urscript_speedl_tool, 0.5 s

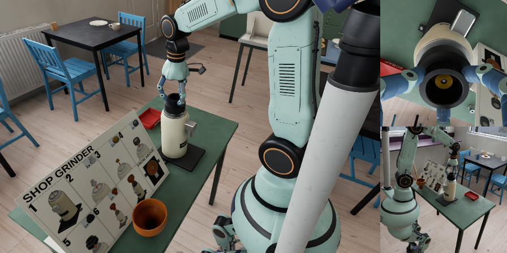R -28 455 706, 0 100 -1, -51 0 -86, 48, tips 0 -31 146, 28 16 146, -28 16 146. Base. Camera 742, 4 64 77, 100 -6 0

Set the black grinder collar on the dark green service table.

speedl(in_tool([-0.001, 0.000, -0.006, 0.01, 0.00, -1.89]), a=5)
rq_move(196)
set_thumb([0.000, 0.000, 0.000])
set_index([0.000, 0.000, 0.000])
set_middle([0.000, 0.000, 0.000])
set_base([0.000, 0.000, 0.000])
